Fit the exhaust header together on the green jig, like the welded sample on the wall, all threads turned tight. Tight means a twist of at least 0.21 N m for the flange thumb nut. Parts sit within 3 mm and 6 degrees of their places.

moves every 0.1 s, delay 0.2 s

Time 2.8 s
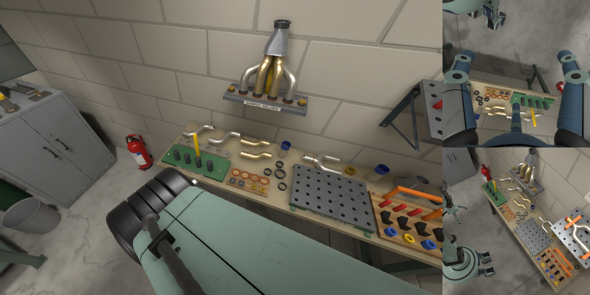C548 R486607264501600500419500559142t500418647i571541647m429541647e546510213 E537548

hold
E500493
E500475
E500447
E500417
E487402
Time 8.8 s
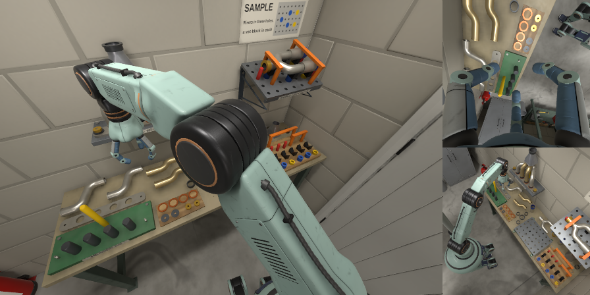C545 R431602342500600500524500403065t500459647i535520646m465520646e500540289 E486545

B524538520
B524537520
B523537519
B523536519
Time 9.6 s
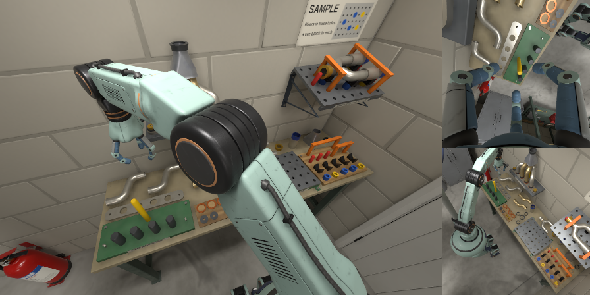C545 R431602342500600500524500403065t500459647i535520646m465520646e500540289 E486545

B514522512
B513519510
B510515508
B507510506
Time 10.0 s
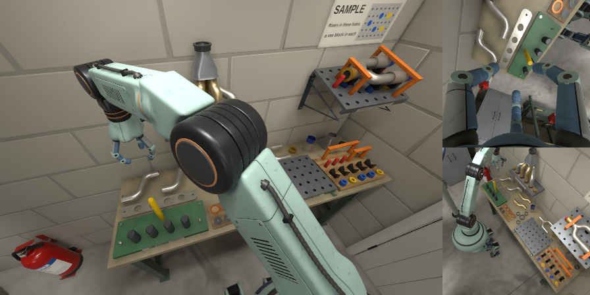C545 R431602342500600500524500403065t500459647i535520646m465520646e500540290 E486545

B504506503
hold
hold
hold
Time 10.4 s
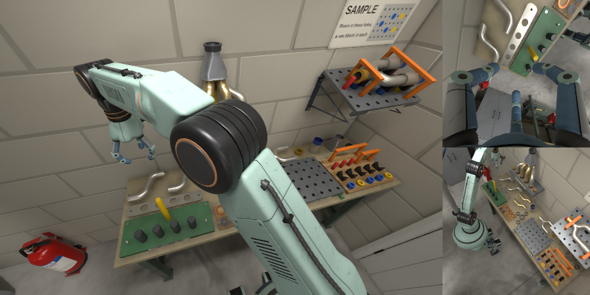C545 R431602342500600500524500403065t500459647i535520646m465520646e500540289 E486545

R500502500
R500507500e500508500
R500513499e500516500
R501516498e499523500
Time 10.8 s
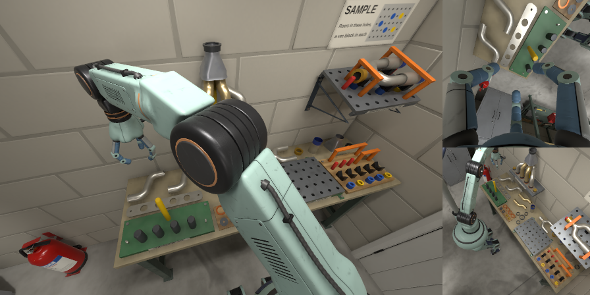C545 R431603342500600500524500403065t500459647i535520646m465520646e500540289 E486545

R500517499500500500500e499526500
R500522501e499527500
R500527501e500525500
R500524500e500523500
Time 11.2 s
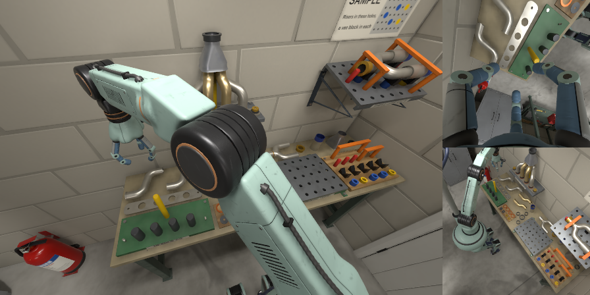C545 R432603342500600499524499403065t500459647i535520646m465520646e500542289 E486545

R500520500e500522500
R499519500e500522500
R499520501e500521500
R500519500e500520500
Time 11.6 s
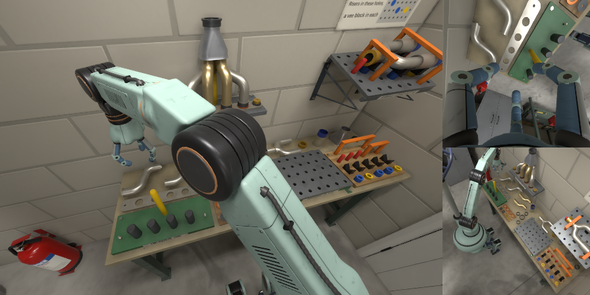C545 R432603341500600499524499403065t500459647i535520646m465520646e500543288 E486545

R501519500e500520500
R500521500e500521501
R500521501e500520501
R500520501e500519501
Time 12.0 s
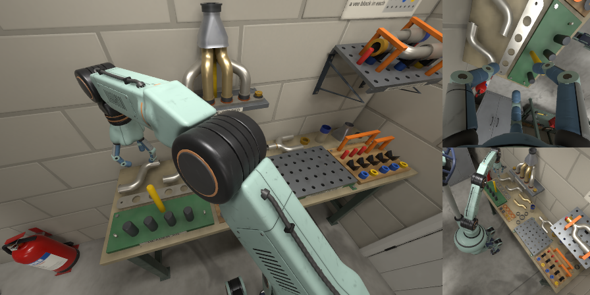C545 R432604341500600499524499403065t500459647i535520646m465520646e500543288 E486545

R500520501e501519501
R500520500e500520501
R500521500e501520501
R500523501e501520502
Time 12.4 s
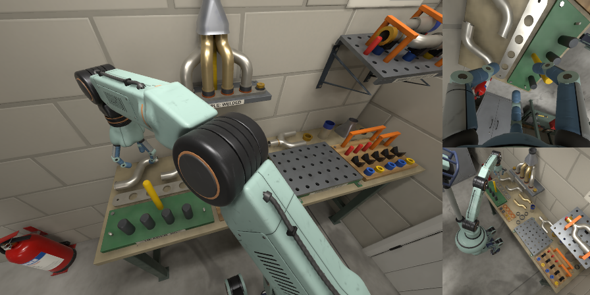C545 R432604339500600499524499403065t500459647i535520646m465520646e501543287 E486545

R500520501e501520502
R500520500e501520502
R500521500e501520502
R499522500e501519502
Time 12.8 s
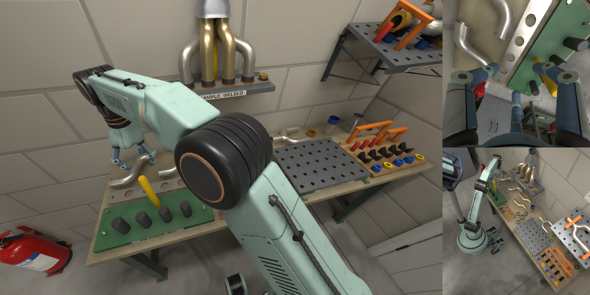C545 R433603337500600499524499403065t500459647i535520646m465520646e502542285 E486545

R499520500e501518502
R500517500e502517502
R501517500e502517502
R501516499e502516502
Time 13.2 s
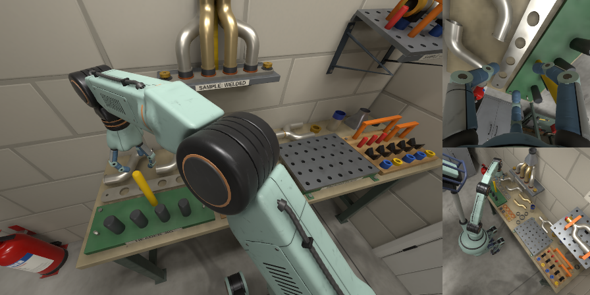C545 R433602334500600499524499403065t500459647i535520646m465520646e503540283 E486545

R500512499e502514501
R500507499e501509501
hold
hold
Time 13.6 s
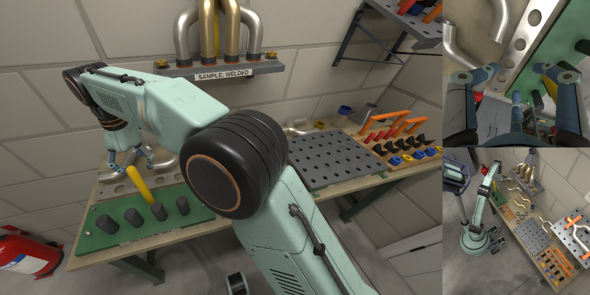C545 R434600331500600499524499403065t500459647i535520646m465520646e505538281 E486545

hold
hold
R494520508501499500500
R488539515
R491547518500499500500
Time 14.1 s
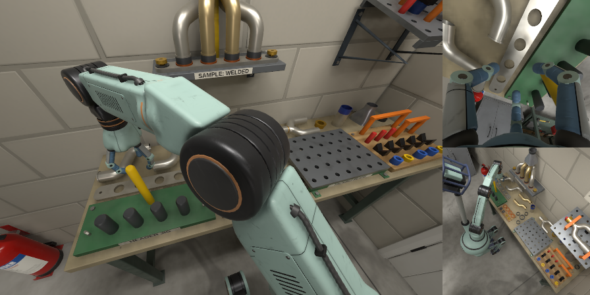C545 R434601332500600500524500403065t500459647i535520646m465520646e504540282 E486545

R499543517
R502526510
R501509503
R500501500
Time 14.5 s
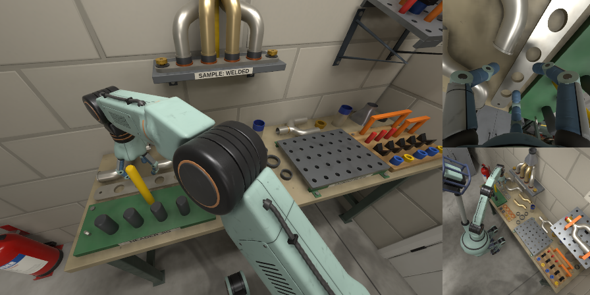C545 R431619338501600500526499403065t500459647i535520646m465520646e500547287 E486545

R500500500
hold
hold
hold
R500503499
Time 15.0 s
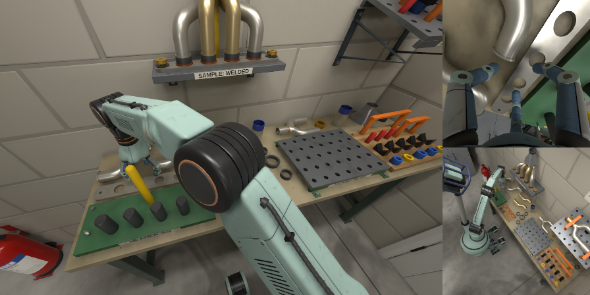C545 R431620339500600500526500403065t500459647i535520646m465520646e500547287 E486545

R500508499
R500514498
R500517498
R500516499
R500513501
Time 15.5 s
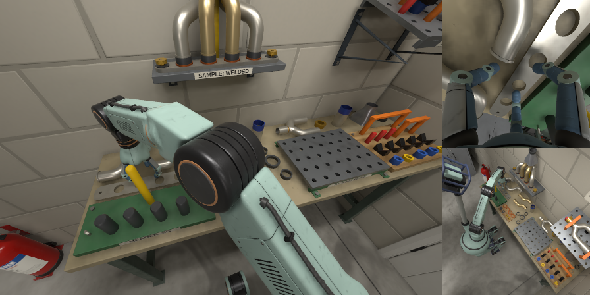C545 R431624338500600500526500403065t500459647i535520646m465520646e500547287 E486545

R498507504
R496503507
R496501509
R496501509m499499500
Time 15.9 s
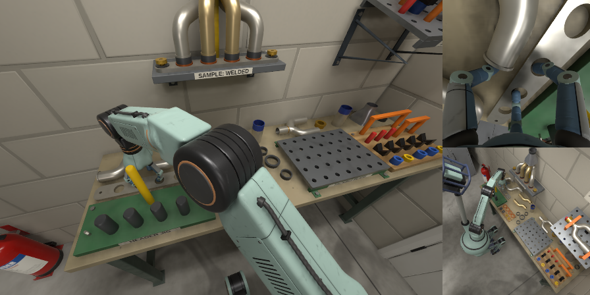C545 R431629339500600500526500403065t500459647i535520646m465520646e499550288 E486545

R497501507
R498501506m498496500
R498501504i499495500
R499501502m497495500
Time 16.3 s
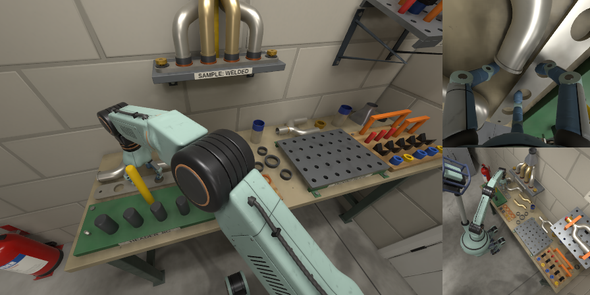C545 R430629342500600500526500403068t500459647i536524647m466524646e497553290 E486545

R500500500i499495500m497494500
R502499498i499495500
R502492495
R503486492
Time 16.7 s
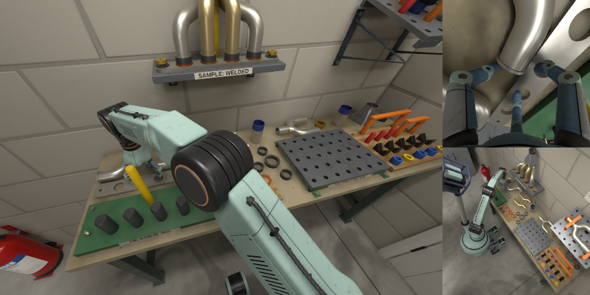C545 R430629342500600500526500403066t500459647i535520647m465520646e497552289 E486545

R505487486i500501500m500501500
R507491479i500503500m501502500
R507495476m501502500
R507497476m501502500
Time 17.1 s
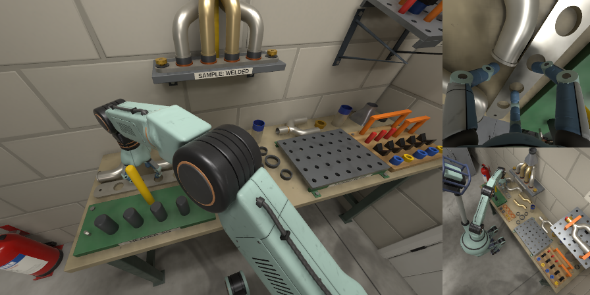C545 R432624337500600500526500403065t500459647i535518647m464518646e501545285 E486545

R505498481
R504498488
hold
hold
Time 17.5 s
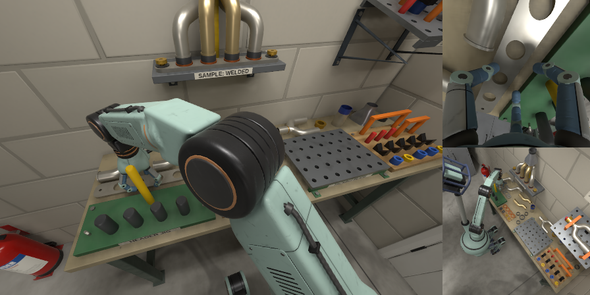C545 R434623328500600500526500403065t500459647i535520647m465520646e505538281 E486545

R500501500
hold
Rt500489500i491495500m509495500
Rt500476500i492495503m508495503
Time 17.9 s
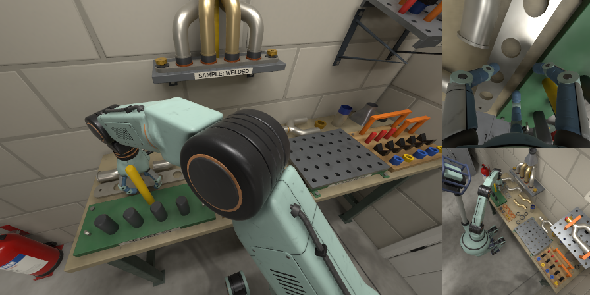C545 R435623327500600500526500403065t500459647i535520647m465520646e505538281 E486545

Ri492495503m508495503
Rt500484499i492495502m508495502
Rt500491499i489494500m510494500
Rt500495500i488493499m512493499
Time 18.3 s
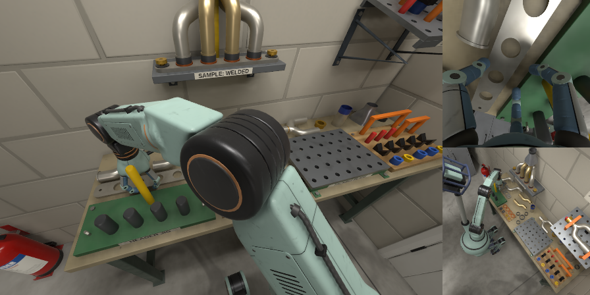C545 R435623327500600500526500403068t500437647i527516649m473516649e505538281 E486545

Ri487493497m512493498
Ri490494497m511494497
Rm507496498
hold
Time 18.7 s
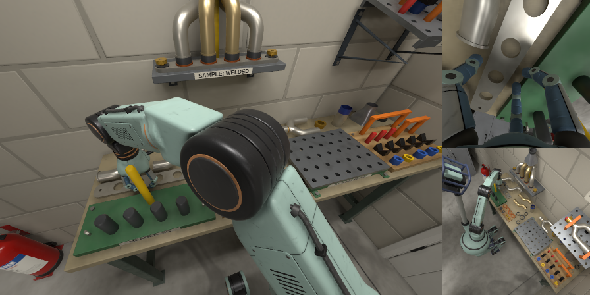C545 R435623327500600500526500403051t500430647i513508648m486508648e505538281 E486545

hold
R500508499
R500515499
R500516500
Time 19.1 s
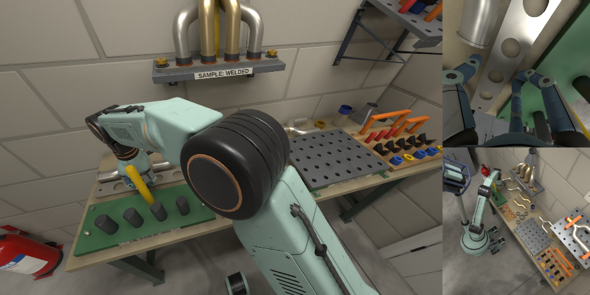C545 R435623327500600500526500403044t500430647i509505646m491505647e505538281 E486545

R500513500
R500512500
R500511500
R500512501i500501502
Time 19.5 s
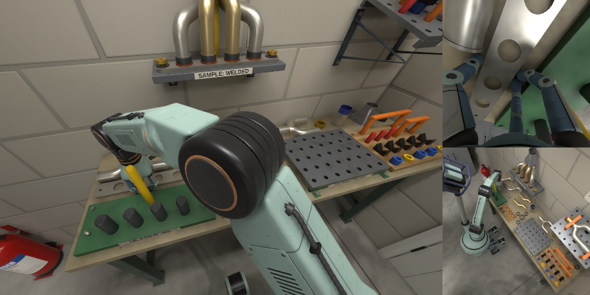C545 R434629327500600500526500403044t500430647i509505646m492505646e504540282 E486545

R500511501t500498500i501502504m497502504
Rt500494499i501502503
Rt500490498i503504504m496503504
Rt500507500i497499501m503499501
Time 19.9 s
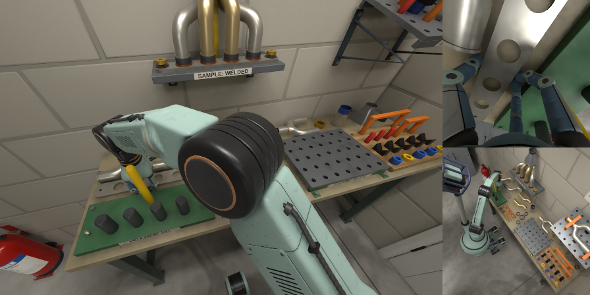C545 R434629327500600500526500403041t500429647i506503645m493504645e504540282 E486545

Rt500517501
Rt500517501m503498501
Rt500508500i499501500m501500500
Rt500520500i486492490m514492490
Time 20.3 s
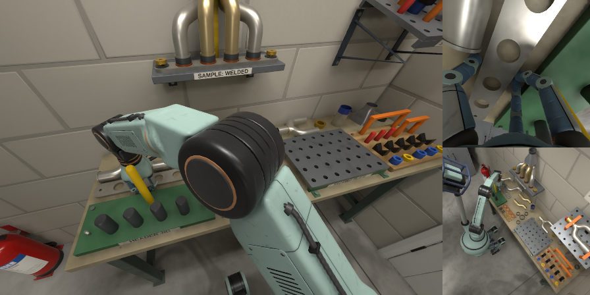C545 R434629327499600500526500403037t500433646i505502646m494503646e504540282 E486545

Rt500533497i473485477m527484477
Rt500543493i466481466m534480466
Rt500541494m533481468
Ri467480468
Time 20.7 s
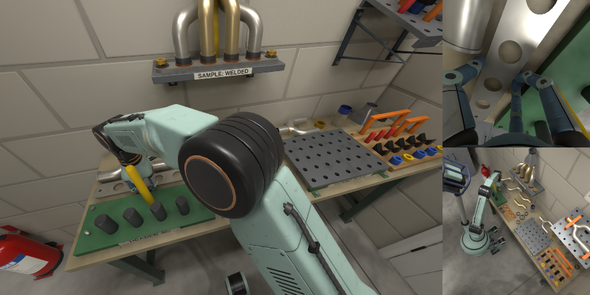C545 R434629327500600500526500403033t500437646i504503645m495503645e504540282 E486545

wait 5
R500509500
R500508500
R500504500
R500500500
R500496500
R500492500i467480467
R500486499m533480467
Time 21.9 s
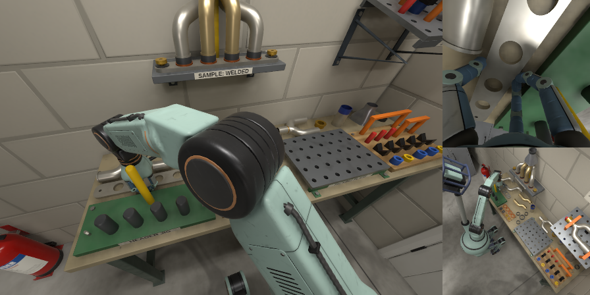C545 R435629327500600500526500403033t500438646i504504645m495504645e504540282 E486545

R500479500i467479466
R497470501
R494459501501500500500
R490455500501499499500
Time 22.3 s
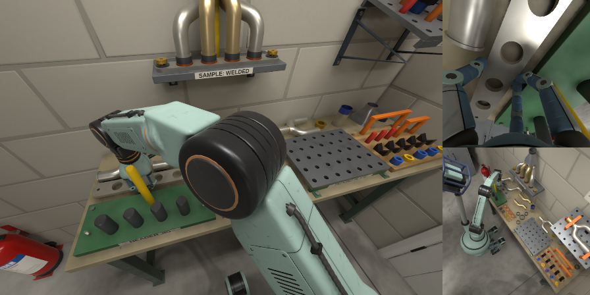C545 R435624327501600499526499403033t500439646i504505646m495505646e505539281 E486545

R487456500500498498500
R486458499500497498500
R487457497501498498500
R492456492502498499500
